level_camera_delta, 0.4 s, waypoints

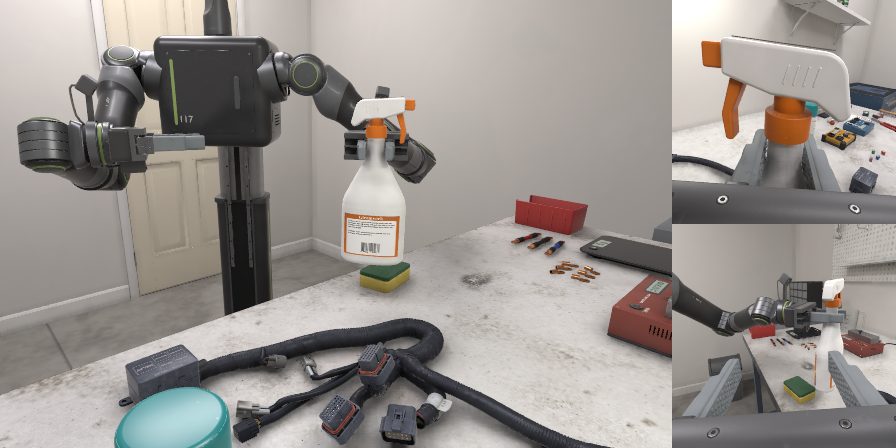R -229 79 734, 94 0 35, 35 -5 -93, 82. L 63 91 704, -9 1 -100, -100 0 9, 31. Camera 361, 0 28 96, 100 -1 0

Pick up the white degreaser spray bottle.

R500500500 L411502516499535500491
